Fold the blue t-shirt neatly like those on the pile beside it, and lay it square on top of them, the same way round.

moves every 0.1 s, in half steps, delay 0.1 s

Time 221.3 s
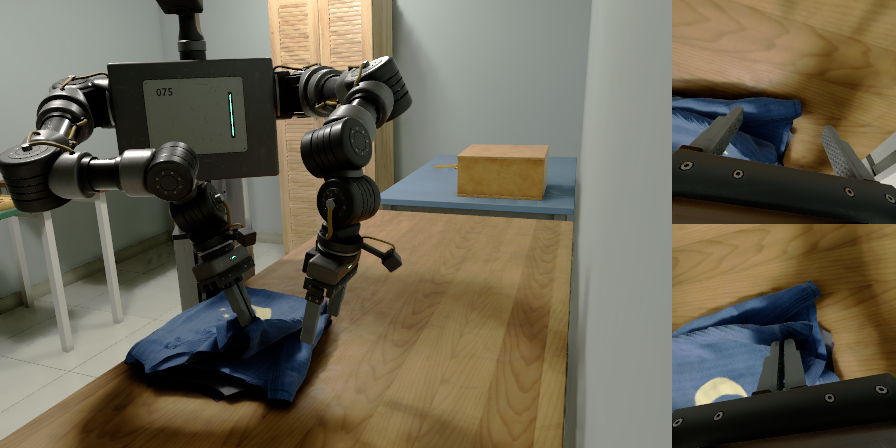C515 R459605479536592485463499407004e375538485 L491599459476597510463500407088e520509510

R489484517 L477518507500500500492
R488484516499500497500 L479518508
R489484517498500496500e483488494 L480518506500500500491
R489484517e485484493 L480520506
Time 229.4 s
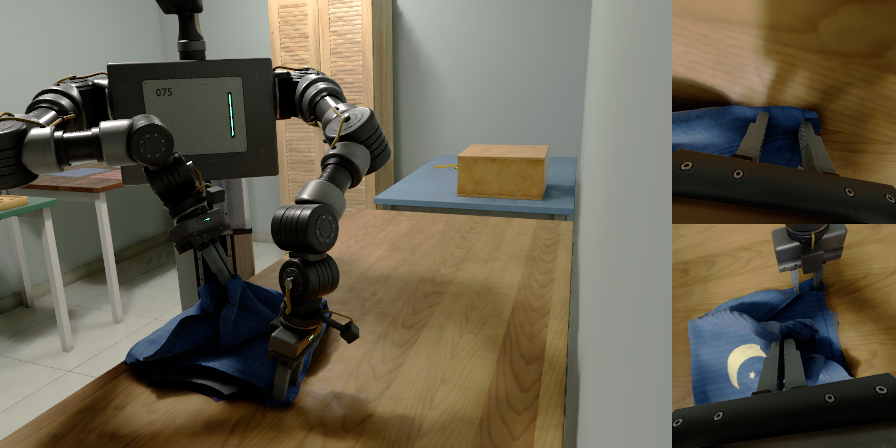C515 R449591493546587480463499407004e363528481 L475631465476597509463500407037e511532509

L501506503
hold
hold
L501506503502500501495
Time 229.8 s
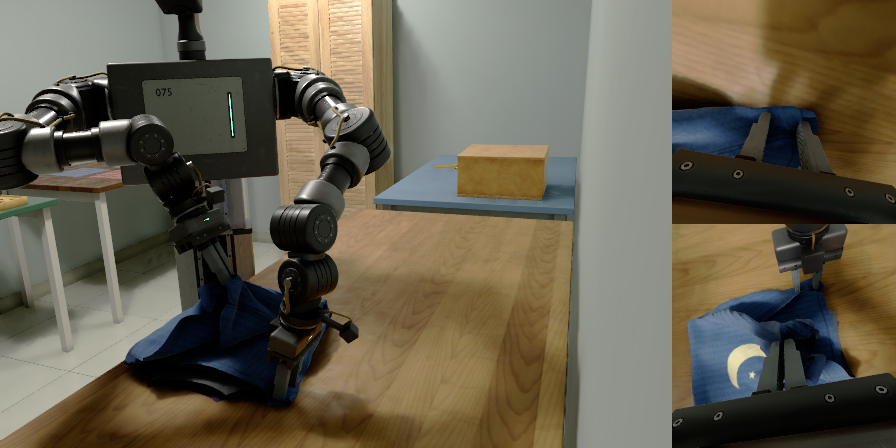C515 R449591493546587480463499407004e363528481 L475631465476597509463500407033e510532509

L501506506
hold
hold
L501506503501500498495
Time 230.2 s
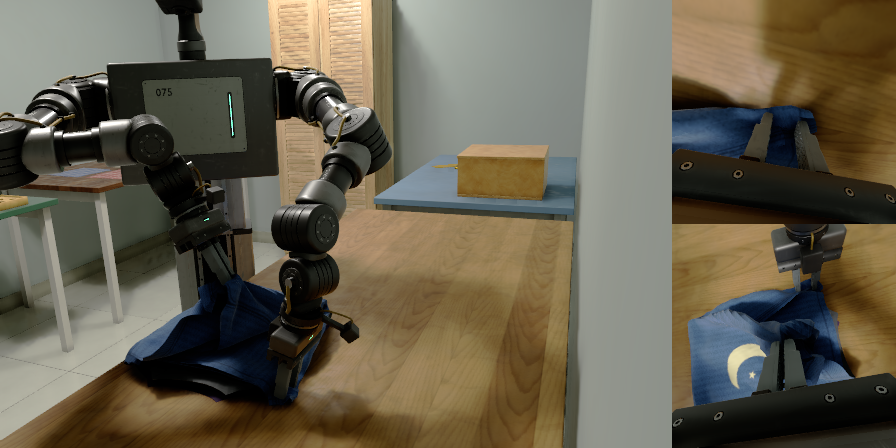C515 R449591493546587480463499407004e363528481 L475631465476597509463500407028e511532509

hold
L500508504501500498497
hold
L501506506502500501497
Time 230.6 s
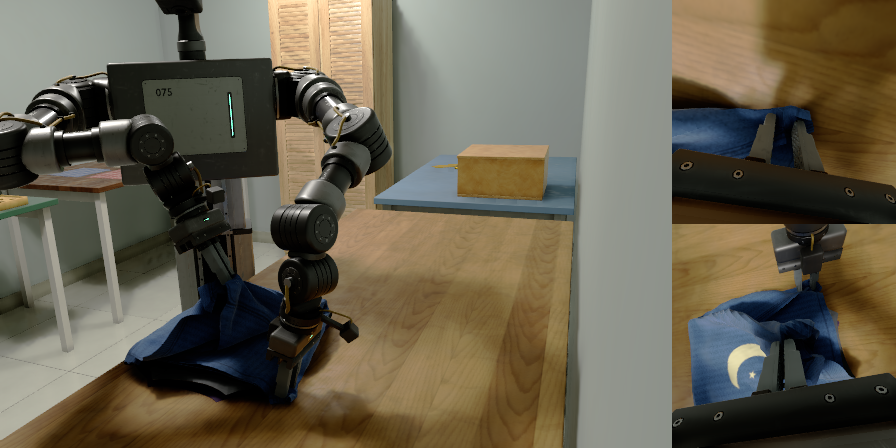C515 R449591493546587480463499407004e363528481 L475631465476597509463500407021e511532509

hold
hold
hold
L501508506501500498494
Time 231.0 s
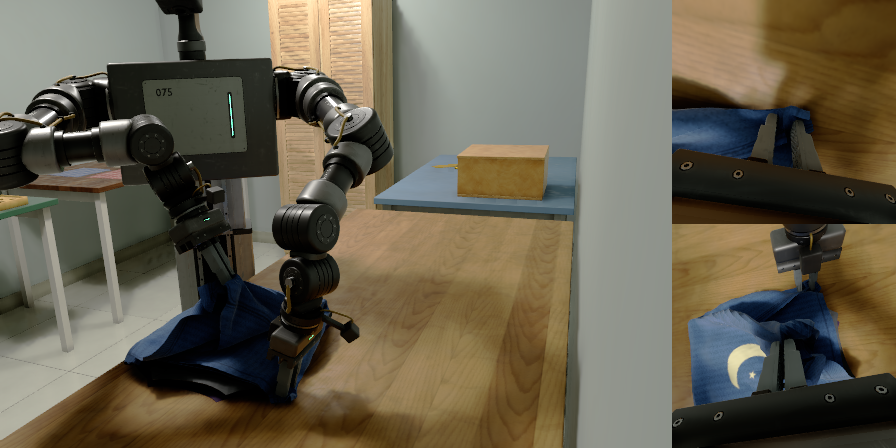C515 R449591493546587480463499407004e363528481 L475631465476597509463499407019e512532509

hold
hold
L502506504
L502506504503500499493
L501508506503500499493
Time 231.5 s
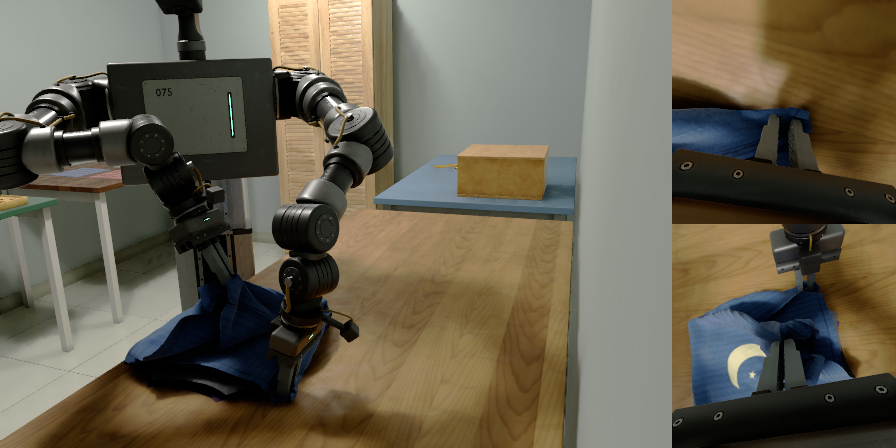C515 R449591493546587480463499407004e363528481 L475631466476597509463499407013e512532509

hold
L501506506
hold
L501506503
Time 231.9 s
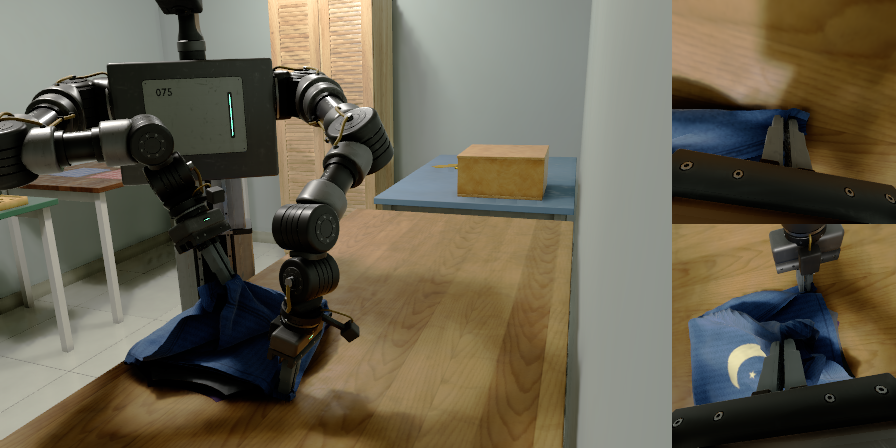C515 R449591493546587480463499407004e363528481 L475631466476597510463500407004e512532509

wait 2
L500500500500500500500
L501498503
L501492503
L499482502
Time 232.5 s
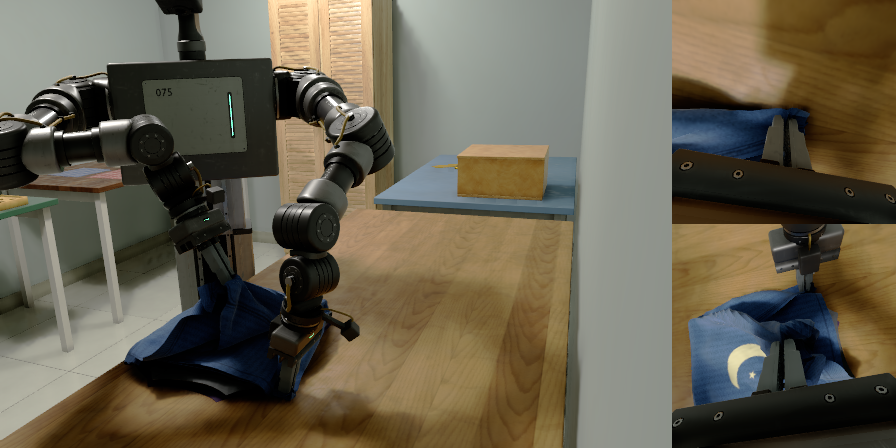C515 R449591493546587480463499407004e363528481 L475630466476597510463500407004e512531510

L497476501500498500500
L497474501
L494474501502500501495
L494474501
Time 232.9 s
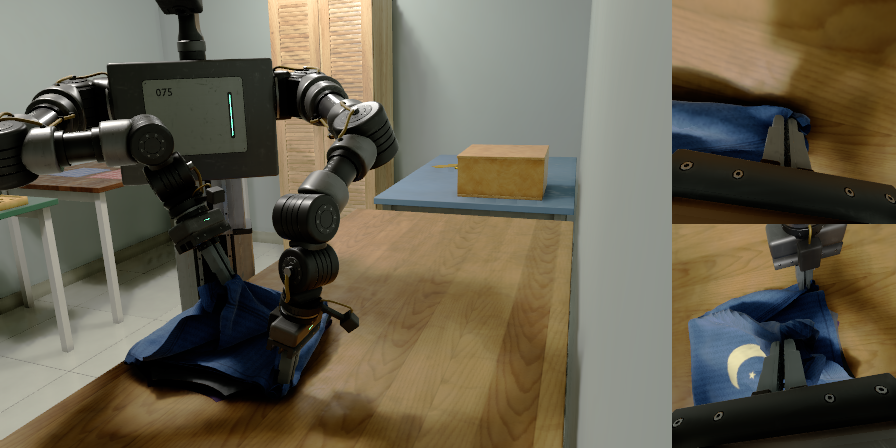C515 R449591493546587480463499407004e363528481 L475626467476597509463500407003e514529510

L493474503
L493476503
L489478502
L486478503
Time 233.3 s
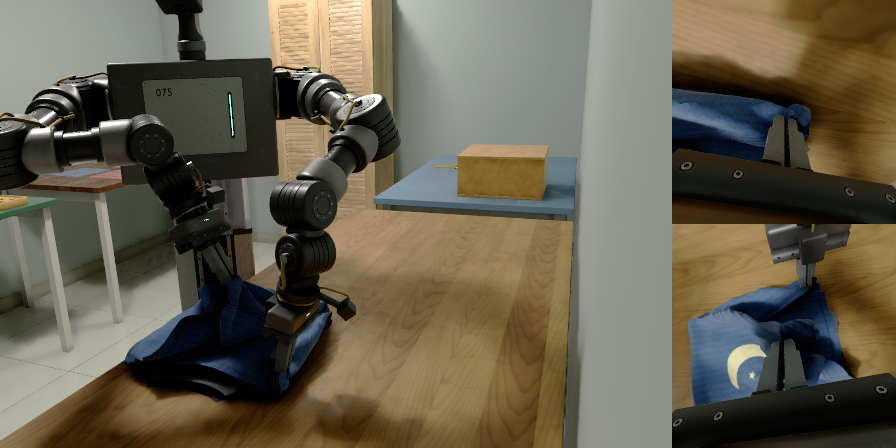C515 R449591493546587480463499407004e363528481 L474621467476597510463500407002e516525510

L482478505
L481480507
L481482507
L482484505
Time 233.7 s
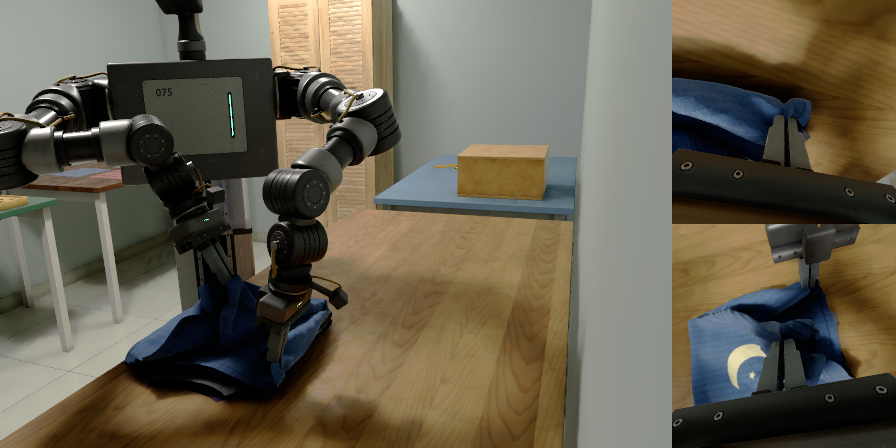C515 R449591493546587480463499407004e363528481 L470617468476597510463500407002e516523509

L486488503
L491494504
L496498502
hold
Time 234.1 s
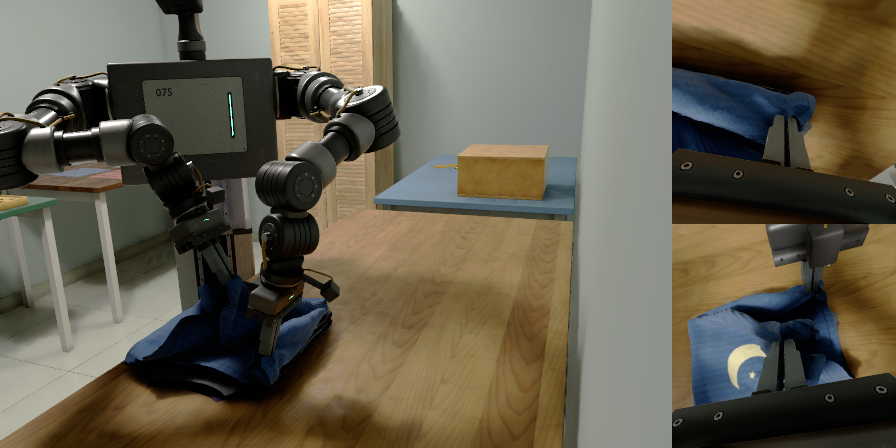C515 R449591493546587480463499407004e363528481 L468614469476597510463501407002e515521509

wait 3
L497500501
L492500502
L485500505
L481502504
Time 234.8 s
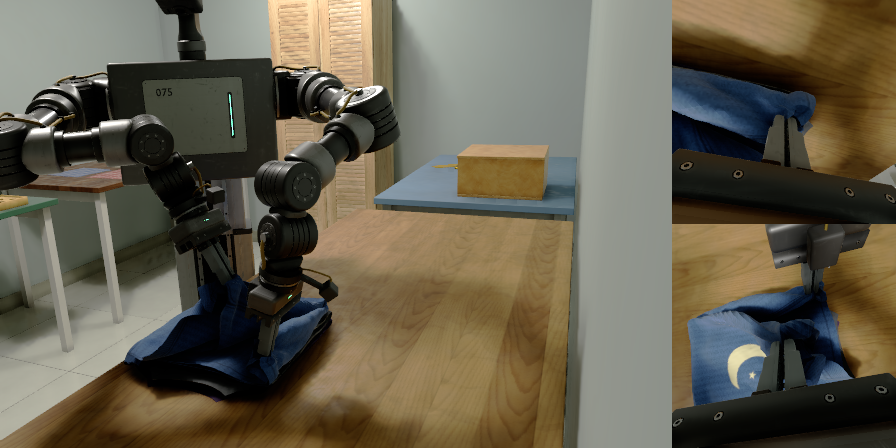C515 R449591493546587480463499407004e363528481 L467614469476596510463501407002e515521509

L478504505
L478506505501498503500
L480508506
L481508504501500503500
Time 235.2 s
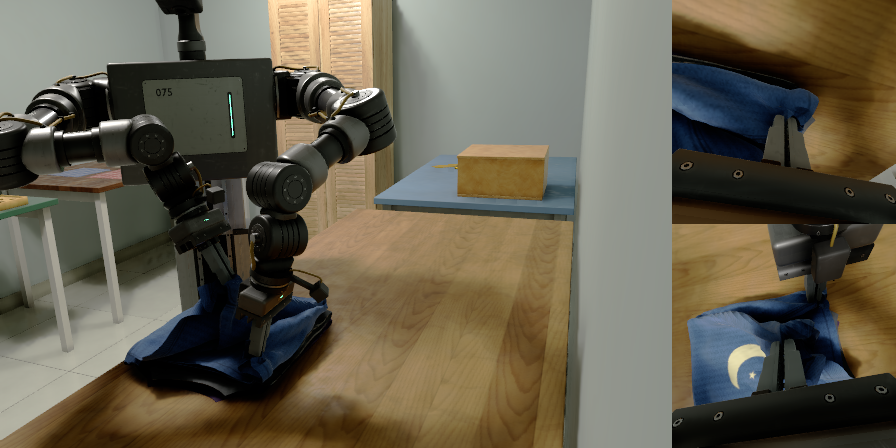C515 R449591493546587480463499407004e363528481 L463615470475596510464501407002e513523508

L481510504
L483512504501500503500
L483514504502500504500
L486516503
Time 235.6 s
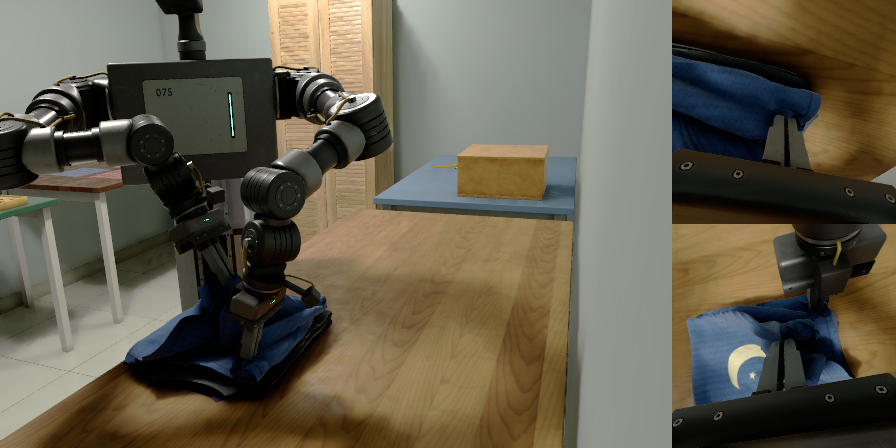C515 R449591493546587480463499407004e363528481 L459617471474596511464500407002e512525508

L489514502501500503500
L493508503
L497504501
hold
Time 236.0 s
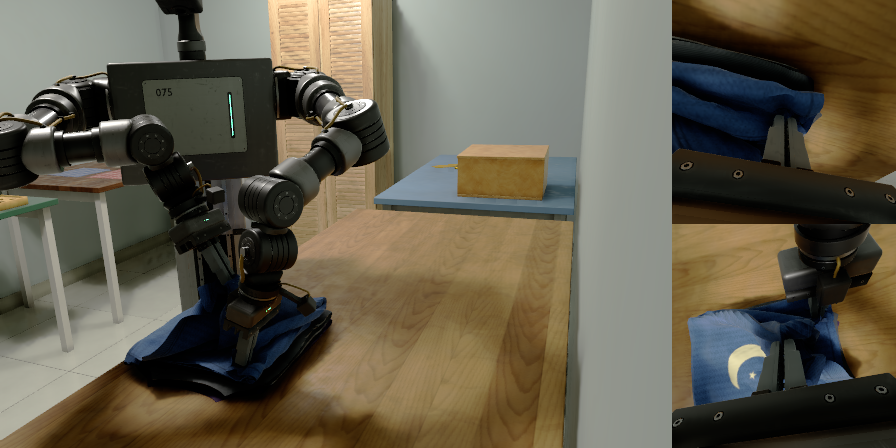C515 R449591493546587480463499407004e363528481 L457620472472595512464501407002e510527508

L500500500
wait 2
L503500499
L506502499
L508504498
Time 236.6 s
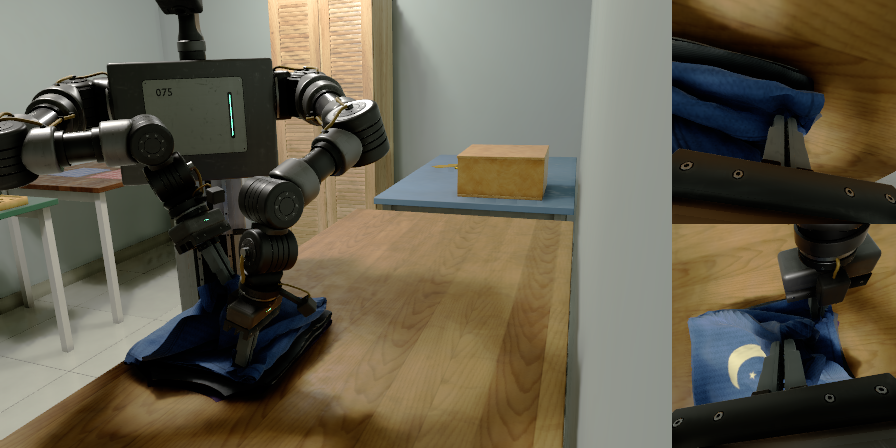C515 R449591493546587480463499407004e363528481 L457620472472595512464501407002e510527508

L510506499
L511506498
L511506498
L510506499
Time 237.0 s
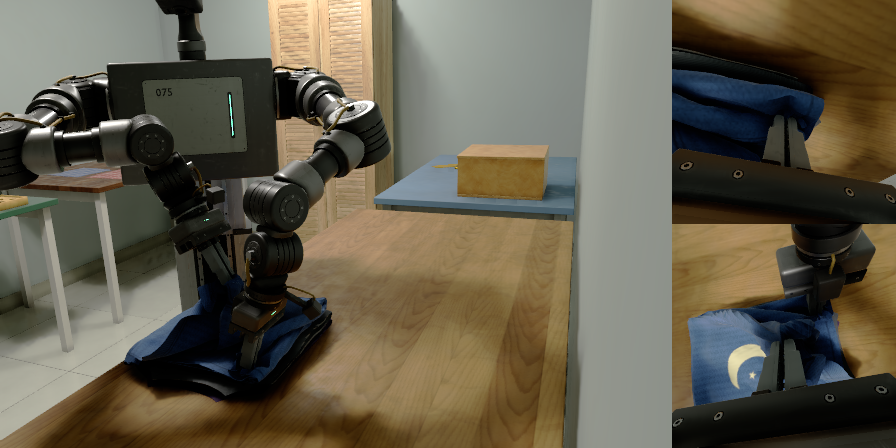C515 R449591493546587480463499407004e363528481 L459621471472595512464501407002e511528508

L507504500500502500518
L507504504
L505502510500500500500
hold
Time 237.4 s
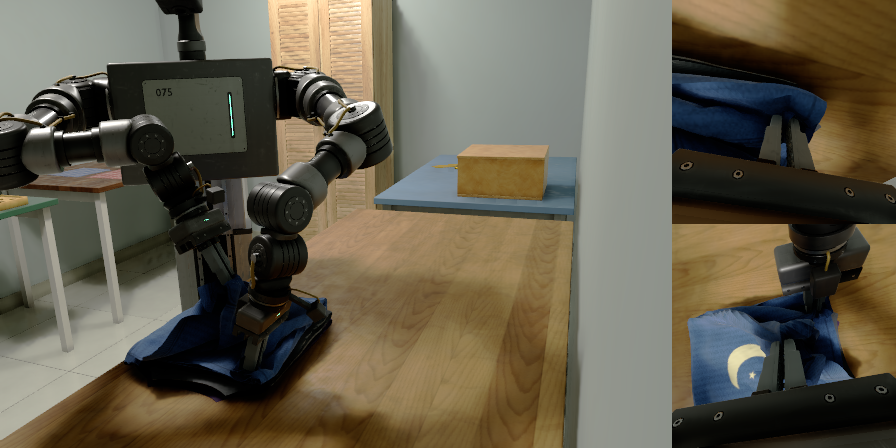C515 R449591493546587480463499407004e363528481 L461622471472595512463501407015e512528509

hold
hold
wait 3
L502496501
L504488500
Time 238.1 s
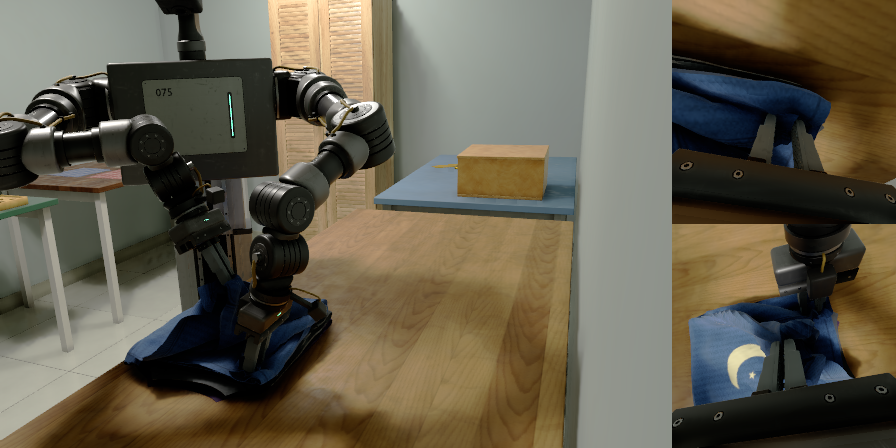C515 R449591493546587480463499407004e363528481 L461622472472595512463501407020e513528509

L509476496
L511468493
L516460494
L520460494
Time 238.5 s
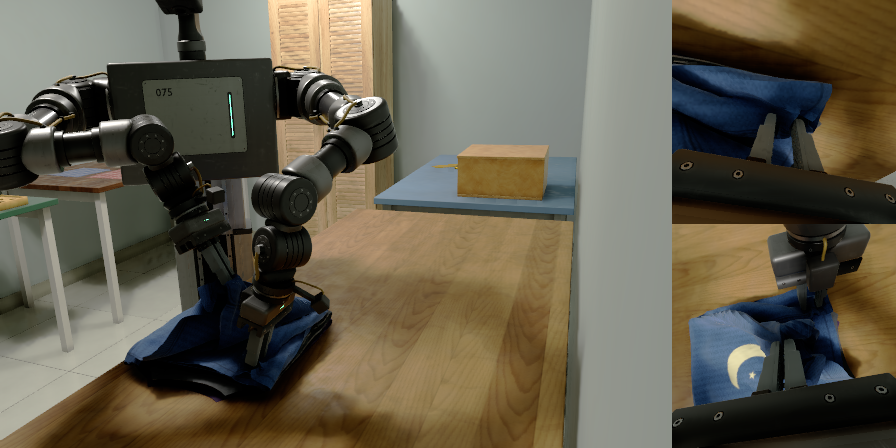C515 R449591493546587480463499407004e363528481 L463618471472595512463500407020e515526509

L525462490e513466501
L526466488500500500508
L529468488499500497500
L534470488499500497524
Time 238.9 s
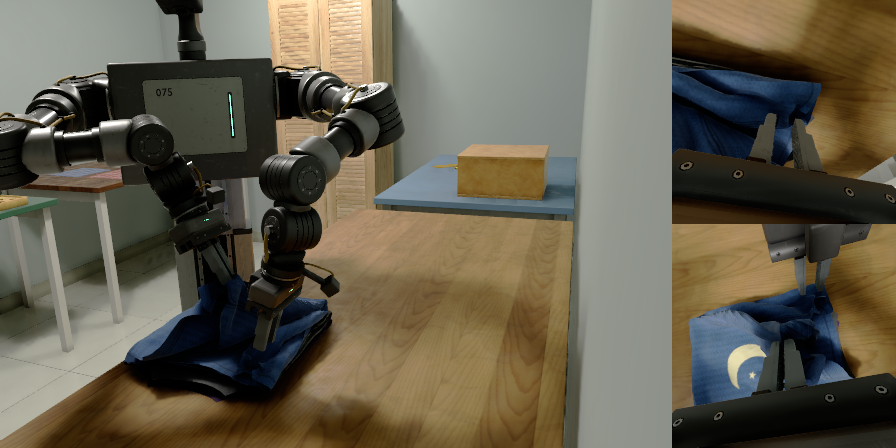C515 R449591493546587480463499407004e363528481 L467610470472595512463500407020e518519510

L535472486
L537474486499500497519
L540474485
L542476482499500497519
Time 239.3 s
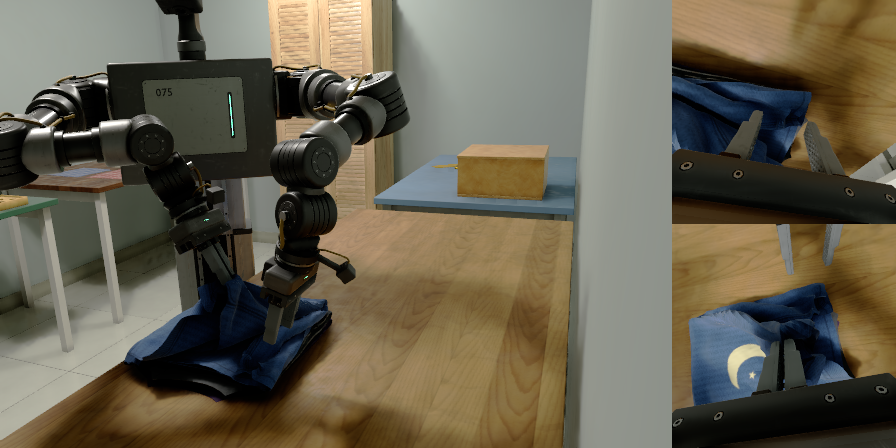C515 R449591493546587480463499407004e363528481 L475604467473596511463500407058e520515510

L545478481
L548482481499500497518
L546488484499500497500
L540490485499500497519
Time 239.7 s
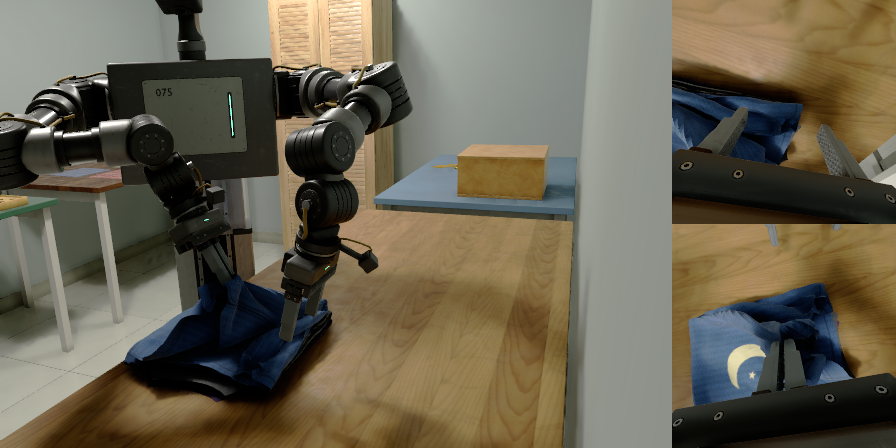C515 R449591493546587480463499407004e363528481 L484600463475596511463501407091e521511511

L529494488
L517496492
L507498497
hold
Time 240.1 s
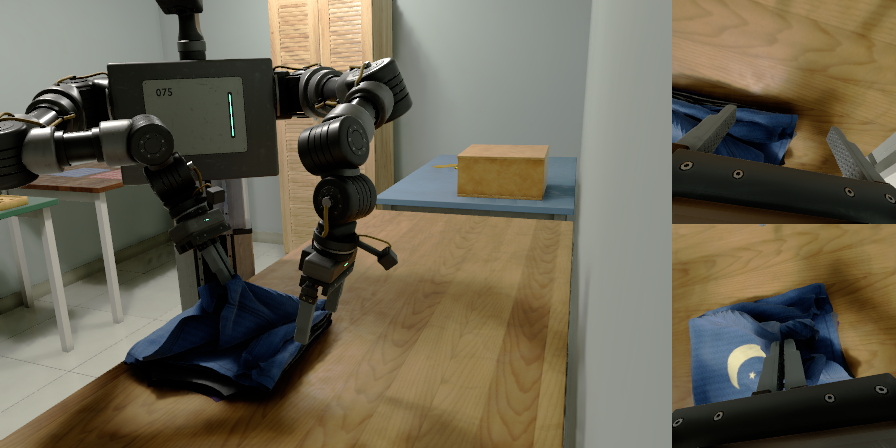C515 R449591493546587480463499407004e363528481 L490598460476596510463501407110e520510510

hold
hold
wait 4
L498502503500500500493
L494506506500500500486
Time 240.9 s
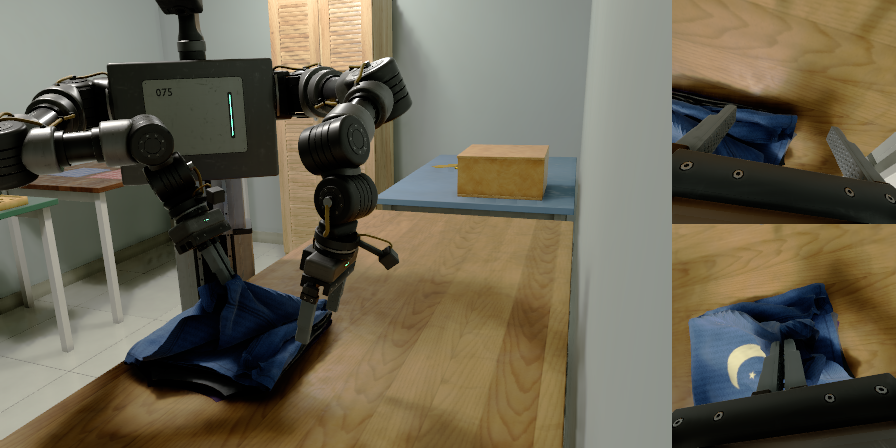C515 R449591493546587480463499407004e363528481 L491598460476597510463501407110e520510510

L487512509
L479516510500500500484
L474520514
L473522516498500499492
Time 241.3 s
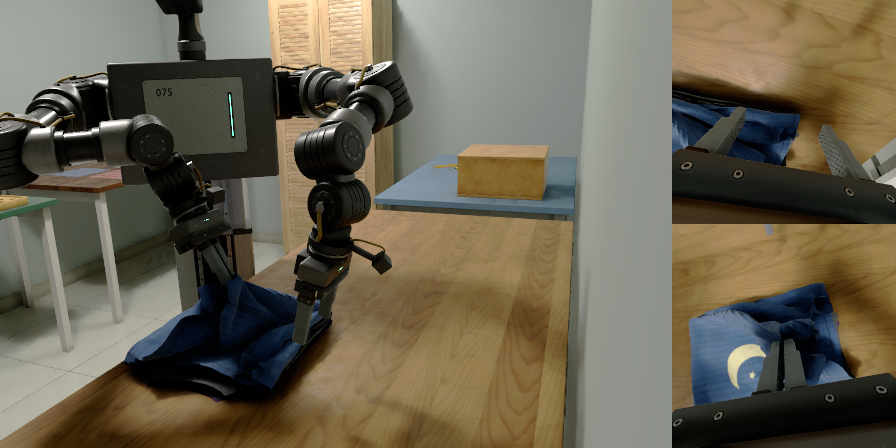C515 R449591493546587480463499407004e363528481 L487601462476597511463501407089e521511511

L472524518
L472522518499500502493
L473522516
L473522516500500500493
